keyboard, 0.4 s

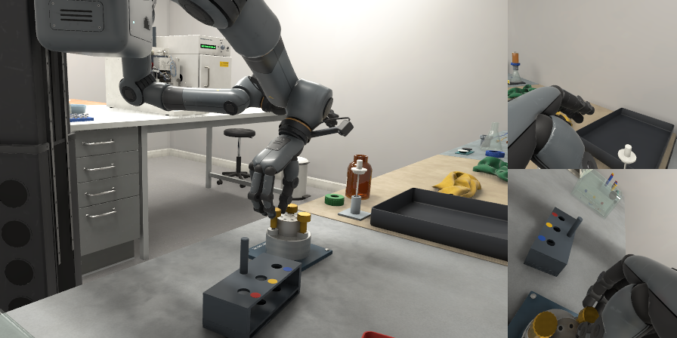R 49 240 769, 1 100 0, -74 1 -67, 16, tips 17 30 123, 25 63 124, 6 63 124, -14 43 57. L 163 122 1130, 45 64 -63, -89 32 -32, 96, tips 17 13 122, 29 -106 123, 6 -107 125, -18 -107 121. Base. Camera 337, 1 21 98, 100 -4 0

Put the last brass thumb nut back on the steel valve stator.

R> s1 e43 x16 thumb 0 3 -1 index 0 -3 -1 middle 0 -2 -1
